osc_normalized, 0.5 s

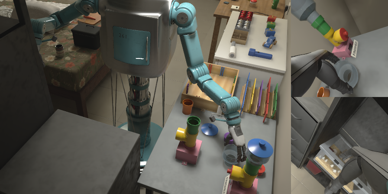R 360 -424 272, 0 0 -100, 100 0 0, 96, tips 15 -12 123, 21 106 124, 4 106 125. L 394 589 82, 0 0 -100, -73 -68 0, 85, tips 16 3 125, 21 -96 125, 4 -99 126. Base. Camera 1320 453 1112, -73 -23 -64, -31 95 2

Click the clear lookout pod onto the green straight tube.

[0.000, 0.000, 0.000, 0.000, 0.000, 0.000, -1.00, 0.000, 0.000, 0.000, 0.000, 0.000, 0.000, 0.000, 0.000, 0.000, -0.001, -0.001, -0.013, 0.000, 0.000, 0.000, -0.68, 0.000, -0.005, 0.004, -0.002, 0.024, 0.003, 0.001, 0.054, 0.000, 0.000, 0.000, 0.000]
